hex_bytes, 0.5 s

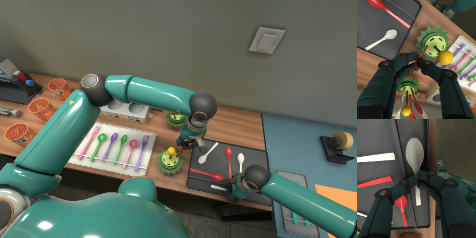R 254 716 113, -1 100 0, -26 0 -97, 0, tips 0 -7 144, 12 9 146, -12 8 146. L 60 561 249, -8 100 -2, -96 -9 -28, 0, tips 0 6 144, 12 -4 146, -12 -3 146. Base. Camera 1588, 4 84 54, 100 -5 0

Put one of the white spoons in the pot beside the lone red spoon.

8077FD6F5800800800FF98008177FA8007EC7FA8007E97F9800800800800800800FFF800800800800800800800800800800800800
